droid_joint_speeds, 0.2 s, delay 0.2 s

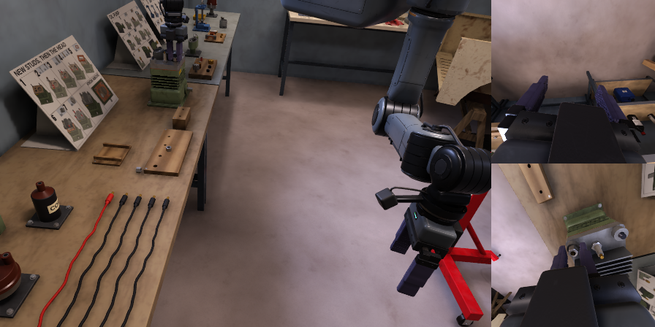R joints 76 126 -118 103 -50 1 32, 42 -658 212, 0 0 -100, 53 -85 0, 26. L joints -3 -2 31 113 19 -105 69, 361 440 192, 13 -4 -99, 87 48 9, 94. Torso joints 630. Base. Camera 881 488 673, -63 -54 -57, -69 72 8

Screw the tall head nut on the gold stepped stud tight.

[-0.33, -0.12, -0.03, 0.01, 0.39, 0.06, -1.97, 0.72, 0.00, -0.03, 0.02, -0.05, 0.00, 0.07, -0.03, 0.00, 0.026, 0.000, 0.000, 0.00]
